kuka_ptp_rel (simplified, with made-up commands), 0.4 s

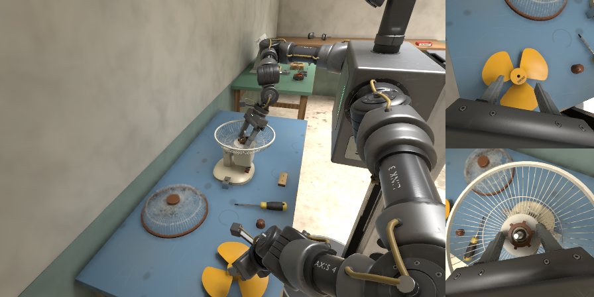R joints 90 22 -101 130 -67 -34 -29, 457 -64 191, 38 33 -86, 65 -76 0, 67. L joints 70 94 -120 132 -14 -24 -108, 317 422 91, 46 -24 -86, -47 -88 0, 64. Torso joints 744. Base. Camera 206 800 728, 32 -77 -55, -93 -36 -3

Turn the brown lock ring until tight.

R: PTP_REL {A1 1.21, A2 -1.47, A3 0.03, A4 -2.05, A5 -1.34, A6 4.70, A7 0.76}
L: PTP_REL {A1 -0.02, A2 -0.02, A3 -0.05, A4 -0.13, A5 0.09, A6 0.13, A7 -0.06}
